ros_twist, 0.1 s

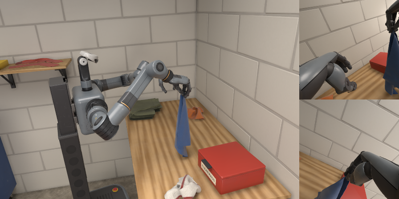R 489 -431 416, 28 14 -95, 93 -30 23, 0, tips 14 42 123, 23 47 124, 6 51 126, -13 47 121. L 536 -171 350, 15 -43 -89, -85 40 -34, 40, tips 17 -18 124, 26 -75 124, 6 -75 125, -15 -75 121. Base. Camera -79 -1425 844, 33 87 -37, 92 -38 -6

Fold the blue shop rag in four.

right_twist: {linear: {x: 0.002, y: 0.008, z: 0.023}, angular: {x: -0.13, y: 0.00, z: -0.03}}
right_gripper: {position: 0.000}
right_thumb: {thumb_x: 0.000, thumb_y: 0.000, thumb_z: 0.000}
right_index: {index_x: 0.000, index_y: 0.000, index_z: 0.000}
right_middle: {middle_x: 0.000, middle_y: 0.000, middle_z: 0.000}
right_ring: {ring_x: 0.000, ring_y: 0.000, ring_z: 0.000}
left_twist: {linear: {x: -0.002, y: 0.059, z: -0.053}, angular: {x: -0.34, y: 0.34, z: 0.11}}
left_gripper: {position: 0.041}
left_thumb: {thumb_x: 0.000, thumb_y: 0.000, thumb_z: 0.000}
left_index: {index_x: 0.000, index_y: 0.000, index_z: 0.000}
left_middle: {middle_x: 0.000, middle_y: 0.000, middle_z: 0.000}
left_ring: {ring_x: 0.000, ring_y: 0.000, ring_z: 0.000}
cmd_vel: {linear: {x: 0.000, y: 0.000}, angular: {z: 0.00}}
